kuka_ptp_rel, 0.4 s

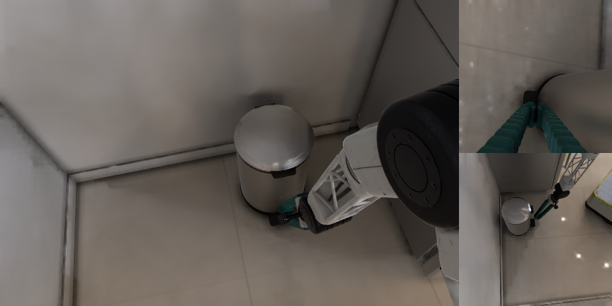R joints -55 57 111 -1 -11 101, 595 762 189, 22 32 -92, 67 64 38, 0. Torso joints 95. Camera 141 559 1391, 38 35 -85, 57 -82 -8

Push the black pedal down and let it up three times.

PTP_REL {A1 0.18, A2 4.61, A3 -3.19, A4 0.02, A5 -1.92, A6 -0.25}
